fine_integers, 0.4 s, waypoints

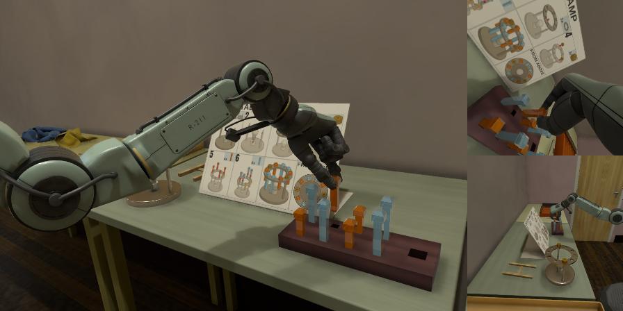R 827 -135 137, 15 -51 -85, 96 28 0, 5, tips 19 38 148, 21 72 150, 9 53 77, -13 50 69. Base. Camera 297 -530 397, 56 77 -29, 79 -61 -9
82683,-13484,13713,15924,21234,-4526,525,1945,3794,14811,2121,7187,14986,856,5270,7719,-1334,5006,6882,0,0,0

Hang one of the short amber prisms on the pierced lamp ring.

82333,-12708,19985,16000,21230,-4627,0,2032,4667,14560,2295,6342,14733,853,5314,7664,-1334,5224,6745,6,0,-5
